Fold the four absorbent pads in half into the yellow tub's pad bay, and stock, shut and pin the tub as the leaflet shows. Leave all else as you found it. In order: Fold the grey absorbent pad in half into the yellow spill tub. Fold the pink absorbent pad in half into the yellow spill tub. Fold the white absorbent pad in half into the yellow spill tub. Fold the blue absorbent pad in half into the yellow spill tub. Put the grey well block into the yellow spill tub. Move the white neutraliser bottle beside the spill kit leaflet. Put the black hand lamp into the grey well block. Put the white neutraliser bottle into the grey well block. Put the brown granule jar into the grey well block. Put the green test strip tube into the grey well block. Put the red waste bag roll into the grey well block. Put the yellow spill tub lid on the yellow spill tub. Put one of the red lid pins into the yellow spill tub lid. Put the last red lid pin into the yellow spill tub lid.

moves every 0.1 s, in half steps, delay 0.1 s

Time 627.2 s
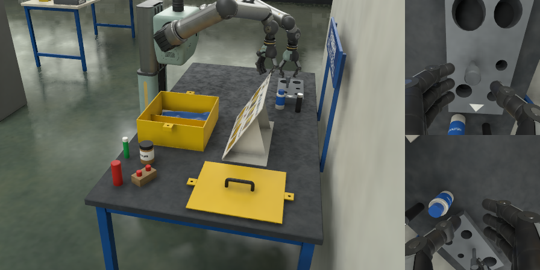C530 R588678746500600500427500568028t500475645i523521647m500521647r477522646e527588705 L628698784500600499598500479049t500534645i523467646m500467646r477467646e569606831

R458494521500532500500t500505500i500495500m500495500r500495500e496500489 L496512499
R459494519500532502500t500505500i500495500m500495500r500495500e496502489 L496512499
R456496521500532502500t500504500i500495500m500495500r500495500e494494492 L496512499
R459496519500530500500t500504500i500495500m500495500r500495500e490488498 L498512502
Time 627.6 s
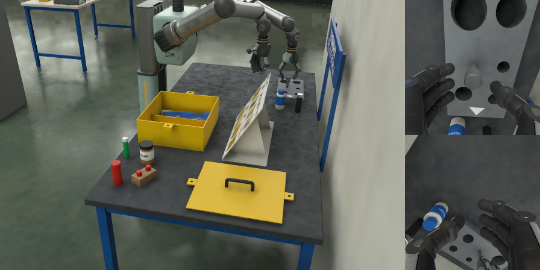C530 R579677750500600500446500584017t500481645i523516647m500516647r477516646e525587703 L627701784500600499598500479049t500534645i523467646m500467646r477467646e570608831

R463494518500528500500t500504500i500495500m500495500r500495500e493490496 L498510502
R470498514500520500500t500504500e497500495 L496506501
R481498510500514500500t500504500e500502498 L496504501
R491498504t500501500
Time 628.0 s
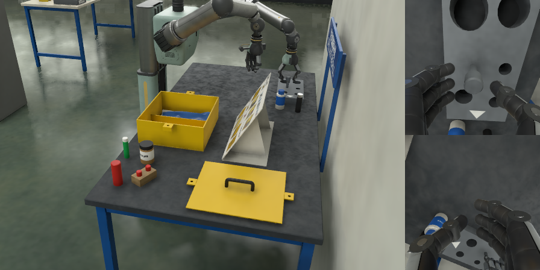C530 R572677754500600500462500592008t500485645i523511647m500511647r477511647e523585701 L627703784500600499598500479049t500534645i523467646m500467646r477467646e570609831

R496498501t500506498i500496499m500496499r500496499
Rt500502500i500499500m500499500r500499500
Rt500503499i500498499m500498499r500499499
Rt500499501i500501500m500502500r500501500 Lt500498500i500502500m500501500r500501500
Rt500500501 Lt500495500i500505500m500504500r500505500
Rr500501501
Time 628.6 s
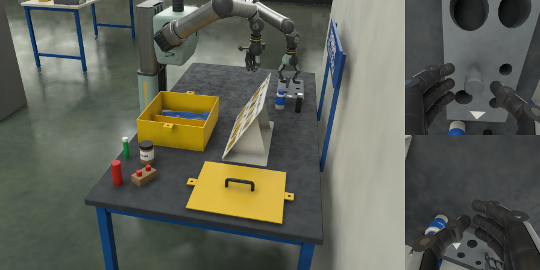C530 R572677754500600500463500593003t500488644i523509646m500509646r477509646e523585701 L627703784500600499598500479049t500534645i523468646m500467646r477468646e570609831

Lt500495500i500505500m500505500r500505500
Lt500495500i500505500m500504500r500505500
Lt500495500i500505500m500504500r500504500
Lt500495500i500505500m500504500r500504500
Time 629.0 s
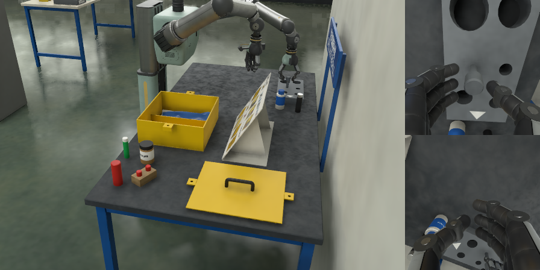C530 R572677754500600500463500593004t500488645i523509646m500510646r477510647e523585701 L627703784500600499598500479038t500528645i523474646m500473646r477474646e570609831

Lt500495500i500505500m500504500r500504500
Lt500495500i500505500m500504500r500504500
Lt500495500i500505500m500504500r500504500
Lt500495500i500505500m500504500r500504500
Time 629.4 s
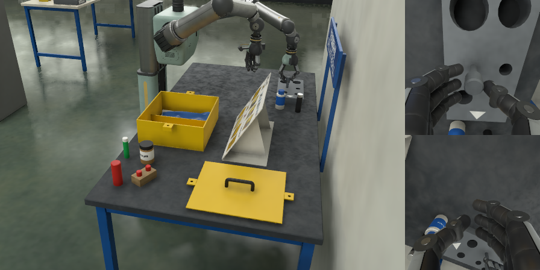C530 R572677754500600500463500593004t500488645i523509646m500510646r477510647e523585701 L627703784500600499598500479028t500523645i523479646m500477646r477478646e570609831

Lt500499500i500505500m500504500r500504500
Lt500501500i500505500m500504500r500504500
Li500505500m500504500r500504500
Li500505500m500504500r500504500
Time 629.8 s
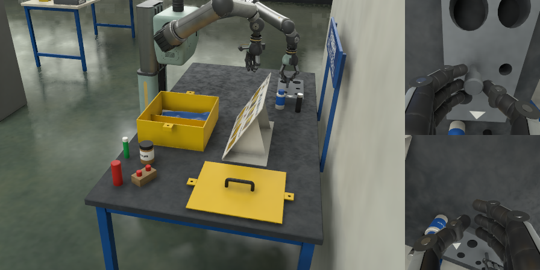C530 R572677754500600500463500593004t500488645i523509646m500510646r477510647e523585701 L627703784500600499598500479023t500522645i523485647m500481646r477483646e570609831

Li500505500m500499500r500504500
Li500505500m500499500r500504500
Li500505500r500504500
Li500505500r500504500
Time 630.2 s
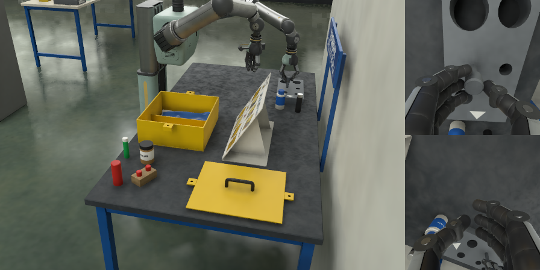C530 R572677754500600500463500593004t500488645i523509646m500510646r477510647e523585701 L627703784500600499598500479024t500523645i523491647m500481647r477487646e570609831

Li500505500r500504500
Lr500504500
Lr500505500
Lr500505500
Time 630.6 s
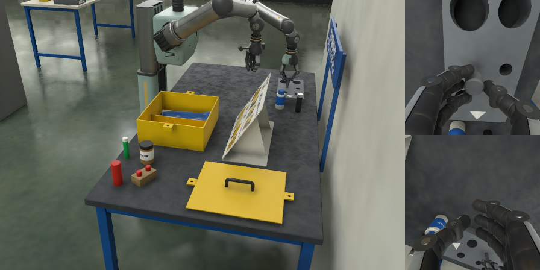C530 R572677754500600500463500593004t500488645i523509646m500510646r477510647e523585701 L627703784500600499598500479024t500523645i523494647m500481647r477492646e570609831

Lt500494498i500504498m500502499r500501499
Lt500487495i500508496m500506498r500503497
L498498500t500485495i500509496m500507498r500504498
Lt500485494i500509496m500508498r500504498
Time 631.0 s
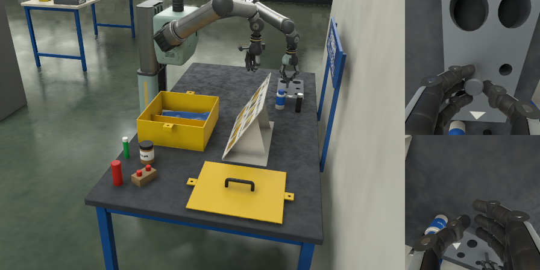C530 R572677754500600500463500593004t500488645i523509646m500510646r477510647e523585701 L627703784500600499598500479021t500520644i523495647m500482646r477496645e570609831

Lt500484493i500509496m500510497r500504498
Lt500481492i500510496m500513496r500504498
Lt500482492
Lm500514495r500503499
Lt500478490i500511495m500517494r500504499
L496494501t500475488i500512494m500518493r500505498
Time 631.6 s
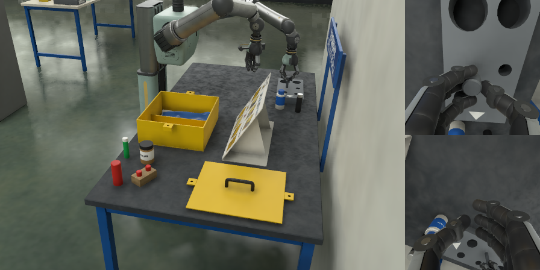C530 R572677754500600500463500593004t500488645i523509646m500510646r477510647e523585701 L627703784500600499598500479019t500518644i523498646m500481646r477501642e570609831

L496488501t500474487i500513494m500519493
L498480500t500477489i500510496m500521493
L498472502t500485493i500503499m500521492r500498501
L496464501t500484493m500524491r500498501
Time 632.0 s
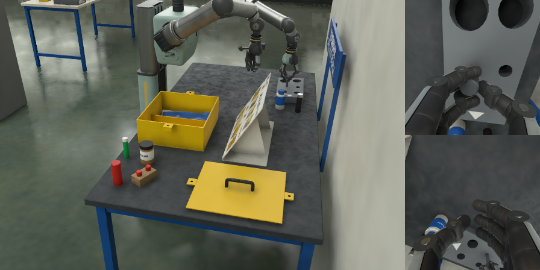C530 R572677754500600500463500593004t500488645i523509646m500510646r477510647e523585701 L627701784500600499598500479018t500514643i523504644m500478647r477506641e570608831

L495456503i500499500
L495444505t500482491i500501500m500526490r500501500
L492432508t500479489i500502499m500527489r500503499
L480432518500504500500t500478488i500503499m500528488r500504498
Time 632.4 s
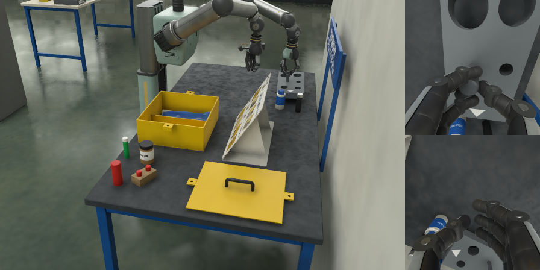C530 R572677754500600500463500593004t500488645i523509646m500510646r477510647e523585701 L627693785500600499598500479019t500514643i523504644m500478647r477504641e569603832

L468438532500510500500t500477488i500504499m500530488
L454452549500518500500r500503499
L443468561500524500500e483460584
L436478563500526500500i500503499m500531487e478464587
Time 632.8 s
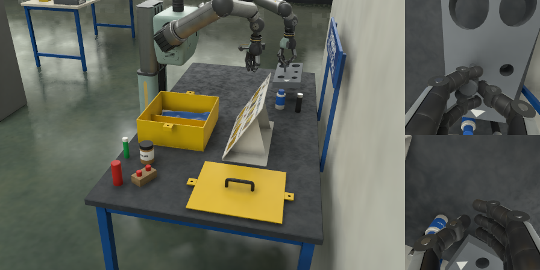C530 R572677754500600500463500593004t500488645i523509646m500510646r477510647e523585701 L621680791500600499596500472018t500514643i523505644m500478648r477508640e566594842

L436482563500526500500e477472585
L434482563500528500500e473478584
L434482563500528500500
L434482565500528500500
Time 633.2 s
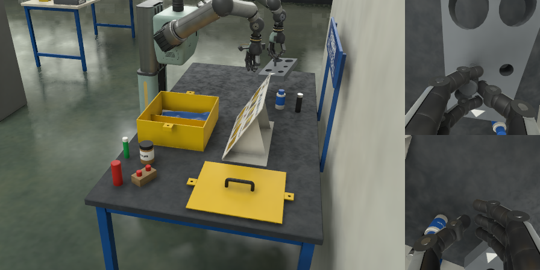C530 R572677754500600500463500593004t500488645i523509646m500510646r477510647e523585701 L608676805501600499588499453018t500513643i523505644m500478648r477509640e560587862

L434482565500526500500i500501499m500532486
L434482563502526502500
L436482563502528502500
L436482563502528500500e456498568
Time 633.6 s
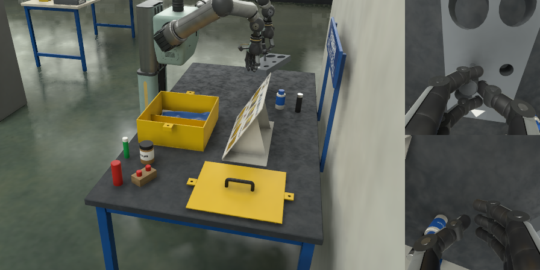C530 R572677754500600500463500593004t500488645i523509646m500510646r477510647e523585701 L594673819501600499577499436018t500513643i523505644m500478648r477509640e552585880

L434484563500528500500e452502567
R496498499 L435484561500526500500i500500501m500533485e452508565
L440484556500524500500
L458486540502518500500
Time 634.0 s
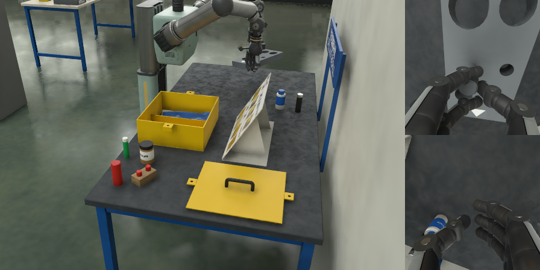C530 R572677754500600500463500593004t500488645i523509646m500510646r477510647e523585701 L581670834501600499562498422018t500513643i523505644m500478648r477509640e541586897

L474490525502512502500
L488494509
L494496501
hold
